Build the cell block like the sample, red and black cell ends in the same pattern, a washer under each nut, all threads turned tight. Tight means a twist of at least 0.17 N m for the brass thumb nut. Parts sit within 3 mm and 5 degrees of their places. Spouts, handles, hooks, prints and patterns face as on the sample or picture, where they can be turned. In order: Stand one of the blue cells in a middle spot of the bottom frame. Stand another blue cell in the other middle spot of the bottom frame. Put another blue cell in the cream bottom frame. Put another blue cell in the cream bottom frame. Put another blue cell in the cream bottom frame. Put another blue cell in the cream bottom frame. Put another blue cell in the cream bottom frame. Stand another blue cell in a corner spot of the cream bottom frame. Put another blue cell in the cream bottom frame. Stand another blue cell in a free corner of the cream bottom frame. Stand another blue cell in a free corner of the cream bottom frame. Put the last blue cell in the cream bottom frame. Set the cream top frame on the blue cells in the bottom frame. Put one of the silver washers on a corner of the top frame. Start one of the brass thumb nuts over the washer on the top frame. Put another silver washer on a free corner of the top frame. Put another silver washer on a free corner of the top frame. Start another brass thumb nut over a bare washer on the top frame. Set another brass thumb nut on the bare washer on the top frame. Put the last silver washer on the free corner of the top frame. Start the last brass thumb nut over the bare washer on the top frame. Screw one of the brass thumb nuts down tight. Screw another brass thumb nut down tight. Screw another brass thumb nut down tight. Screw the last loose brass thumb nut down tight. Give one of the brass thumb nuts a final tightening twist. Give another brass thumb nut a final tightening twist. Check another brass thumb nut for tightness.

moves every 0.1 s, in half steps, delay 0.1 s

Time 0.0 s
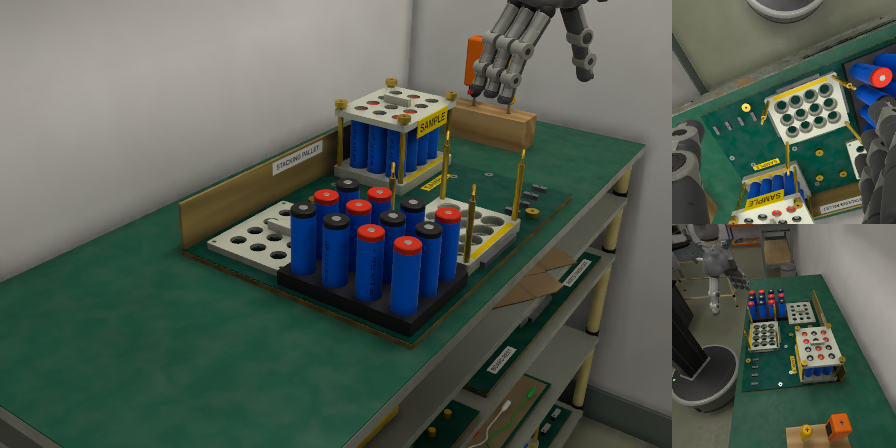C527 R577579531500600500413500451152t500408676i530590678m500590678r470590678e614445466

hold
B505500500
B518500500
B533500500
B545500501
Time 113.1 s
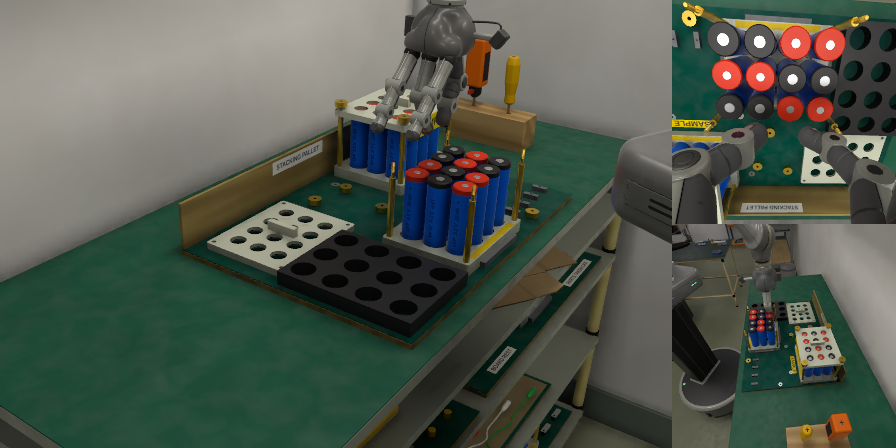C527 R537604544498600496442496419028t500473676i530624657m500524678r470624658e576471480

R414550488t500503499m500495498e439548505
R414550488499500502500t500513496i500497502m500481493r500495504e442548507
R413550490t500501500i500501499m500499500r500501500e447552508
R413552490500500504500t500506498i500499500m500493498r500497503e449554507
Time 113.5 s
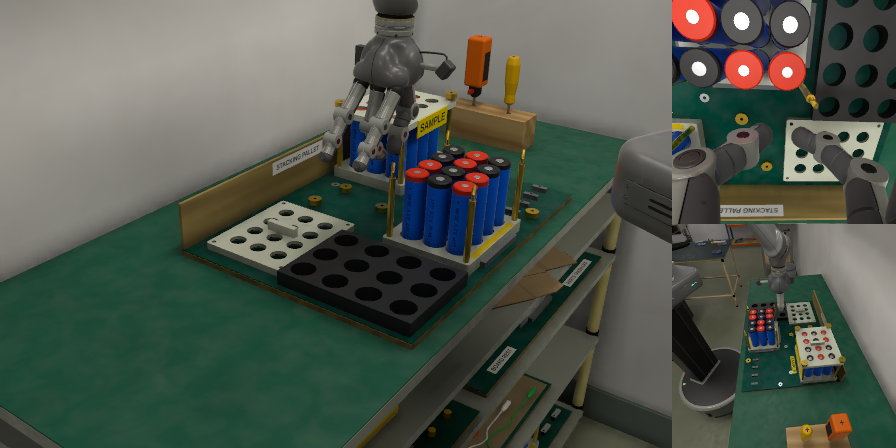C527 R520613542498600496442495419011t500479674i530621660m500513675r470622659e565479481

R412552487t500496502i500505496m500509504r500503498e450556505
R412550487e450558505
R413550490e453564505
R415550491499500502500i500504496e457568505
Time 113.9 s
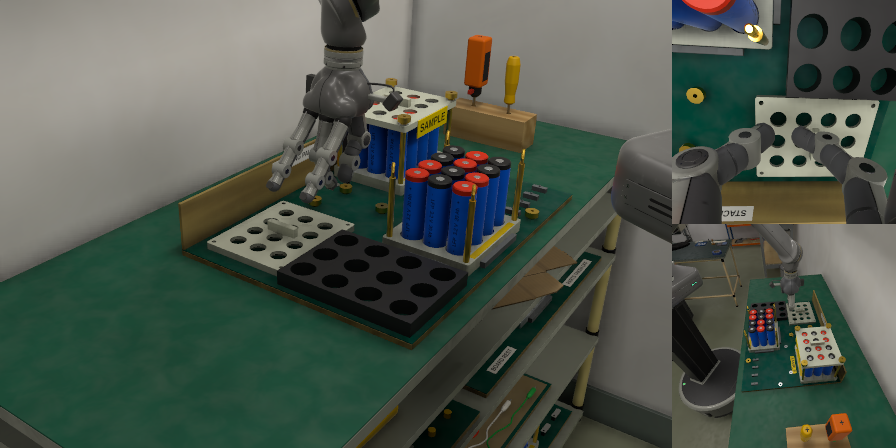C527 R498626539497600495442495419019t500478676i530622659m500520678r470625657e551496483

R420546490e462566505
R426542491500500504500e467560504
R446530493i500504496
R467518497
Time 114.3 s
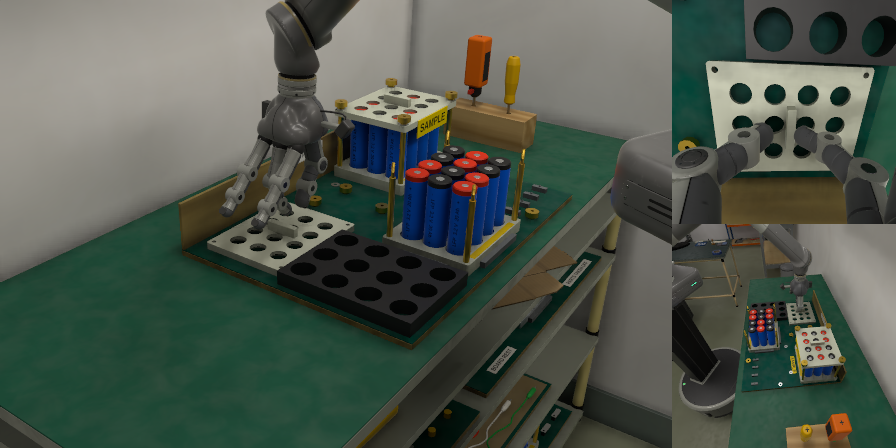C527 R483636537497600494442493419020t500477676i530621660m500520678r470625657e543510484

R484506500
hold
hold
R502500501
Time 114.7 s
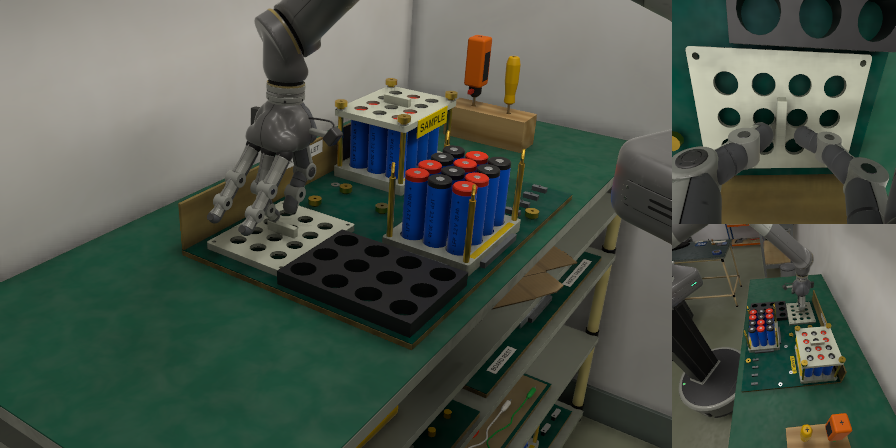C527 R481637536496600495442493419020t500477676i530622660m500520678r470625657e543511484

hold
hold
R500512500
R500526500
R500530500
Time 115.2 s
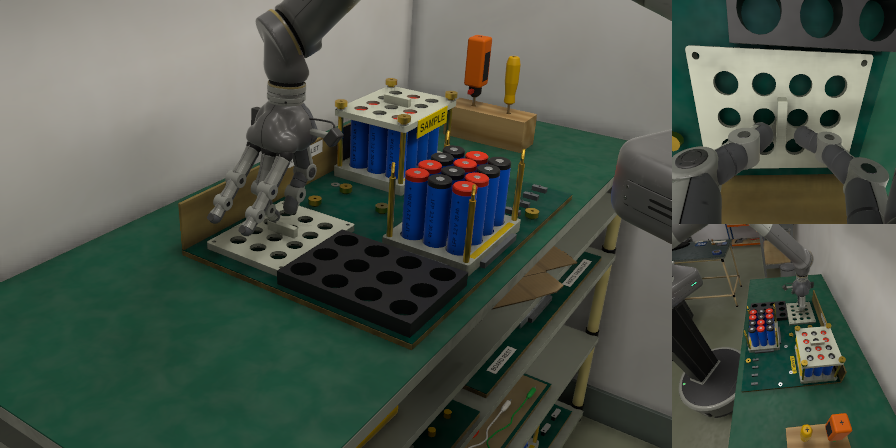C527 R481638536495600495442493419020t500477676i530622660m500520678r470625657e543512484

R500524500t500504500i500503497m500495500
R500514500t500505500
R500508500t500505500m500494500
Rt500505500m500494500
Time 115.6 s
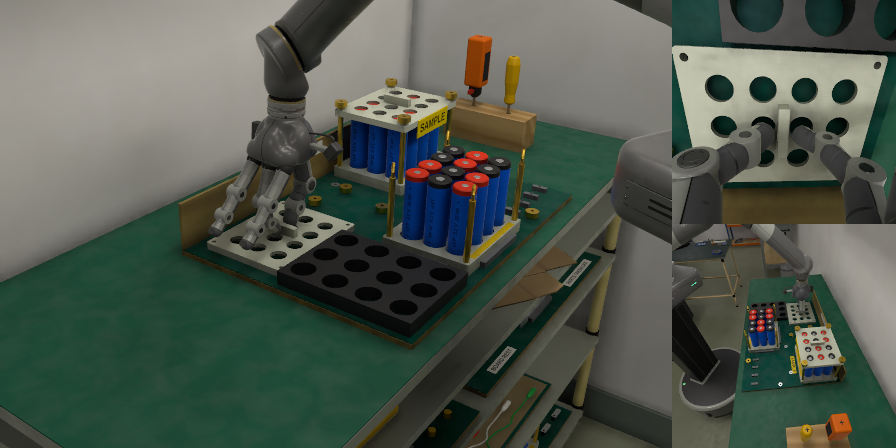C527 R481643537496600495442493419013t500480676i530621660m500517678r470625657e541516485

Rt500505500m500494500
Rt500501500m500498500
Rt500510496i500502498m500485493r500498502
Rt500520490i500499501m500470483r500494505
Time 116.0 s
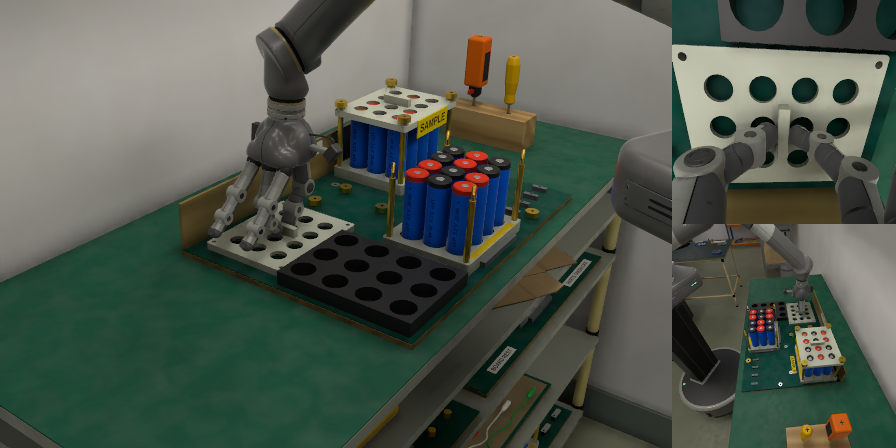C527 R481643537496600495442493419007t500483676i530621661m500513679r470625657e541516485

Rt500527485i500495504m500459474r500491507
Ri500493506m500461476r500492507
Rt500526487i500492506m500460476r500492506
Ri500493505r500492506
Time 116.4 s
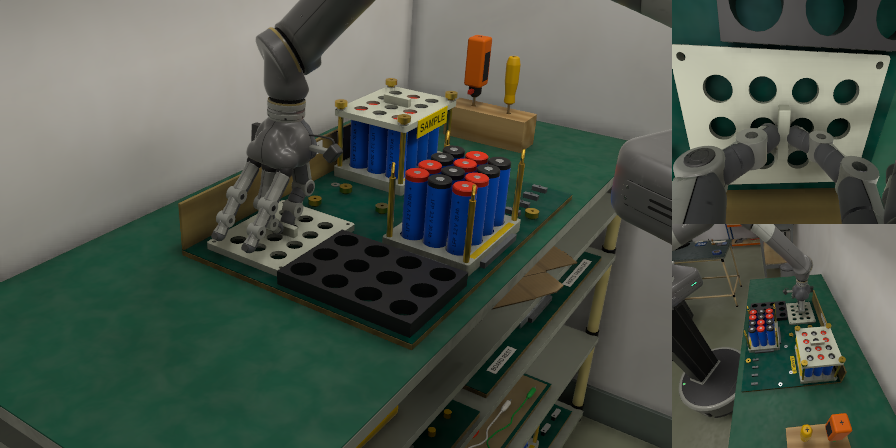C527 R481643537496600495442493419004t500485675i530614666m500512678r470616664e541516485

Ri500495503r500492506
R500492500r500492505
R500480500
R501464498i500503498r500498501
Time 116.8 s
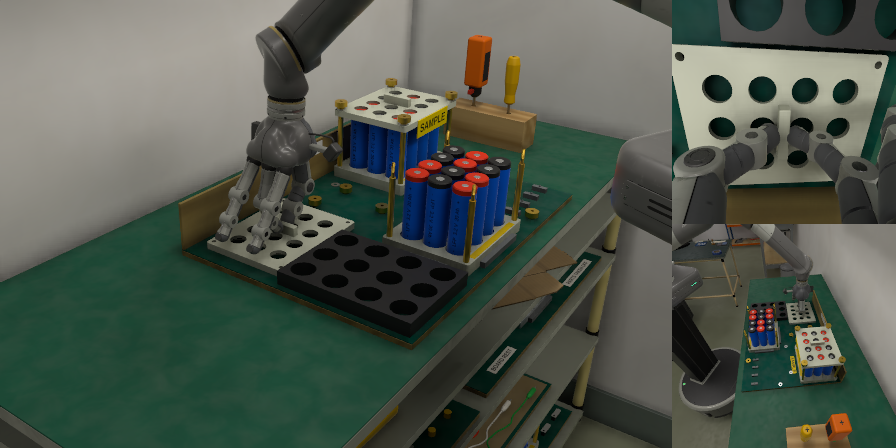C527 R481642537495600495442493419004t500485675i530603673m500512678r470606671e542514485

R501450498r500496502
R500430500r500495503
R500414500e515456483
R503404502e518452481
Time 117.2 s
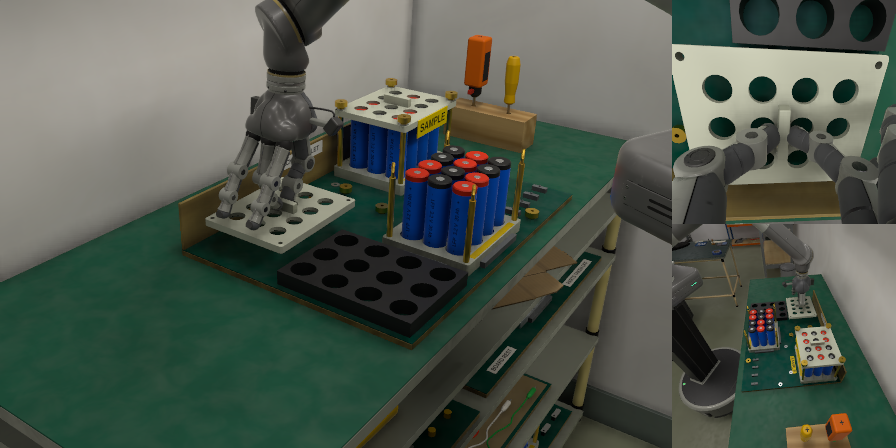C527 R481627536495600495442493419004t500485675i530604673m500512678r470601674e545506482

R511400502e525448485
R527402502e533440484
R547410503
R571428502
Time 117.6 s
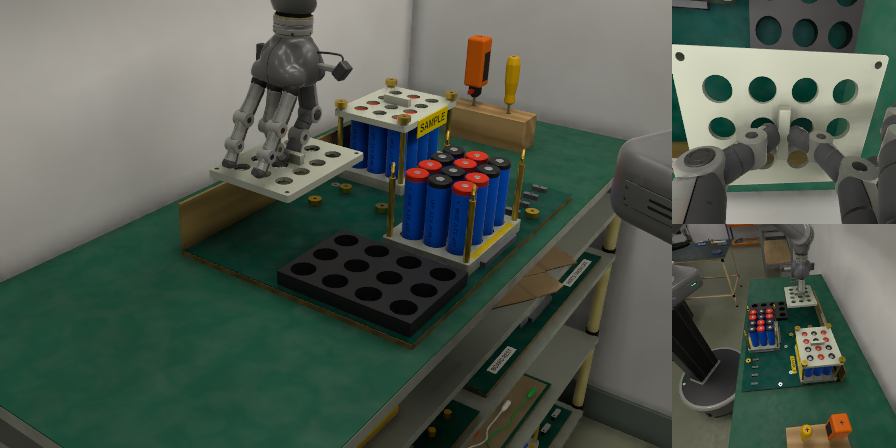C527 R485609537495600495442493419004t500485675i530604673m500512678r470600674e550496479

R590452505
R601474507
R604488506e548452494
R605498504e545458494
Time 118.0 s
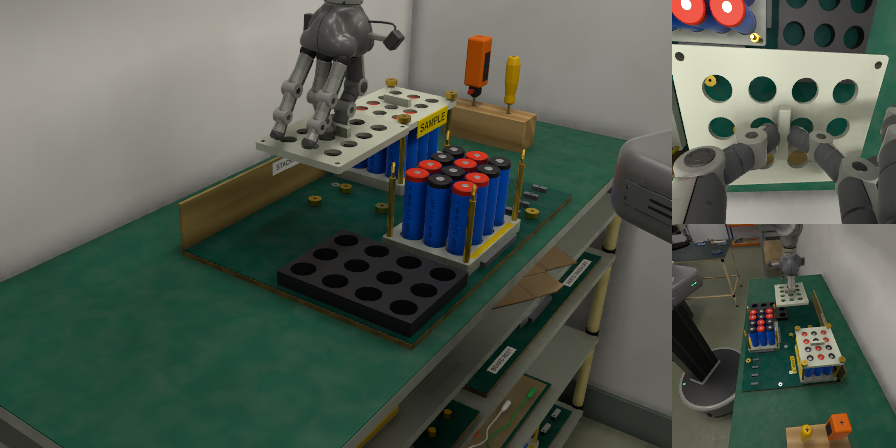C527 R504600537495600495442493419004t500485675i530604673m500512678r470600674e562481477

R606500502e546462497
R606500505
R606498505
R602500505499498497500
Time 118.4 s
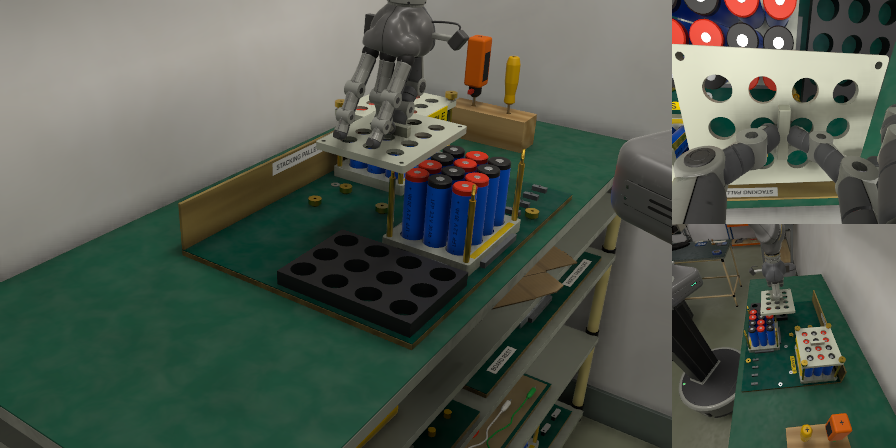C527 R530600538495600495442493419004t500485675i530604673m500512678r470600674e576470476

R595504505
R580506503
R566510502e520490502
R546512502
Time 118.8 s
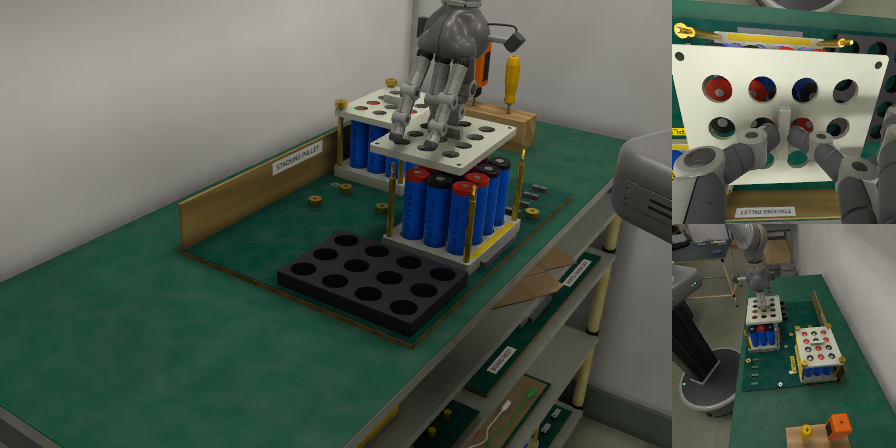C527 R549601539495600495443493418004t500485675i530604673m500512678r470600675e584465478

R525514501
R511512502
R504506500
hold
